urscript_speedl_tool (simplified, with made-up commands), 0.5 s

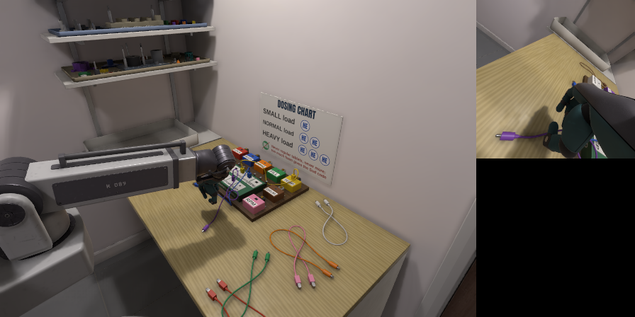R -125 619 778, 4 99 -13, -57 13 81, 7, tips 17 29 104, 18 67 105, 6 36 86, -8 32 78, -18 32 70. Base. Camera 693, -1 49 87, 100 3 0

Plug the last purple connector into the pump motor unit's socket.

speedl(in_tool([0.036, -0.049, 0.032, -0.09, 0.18, -0.63]), a=5)
rq_move(237)
set_thumb([0.000, 0.000, 0.000])
set_index([0.000, 0.000, 0.000])
set_middle([0.000, 0.000, 0.000])
set_ring([0.000, 0.000, 0.000])
set_little([0.000, 0.000, 0.000])
set_base([0.000, 0.000, 0.000])
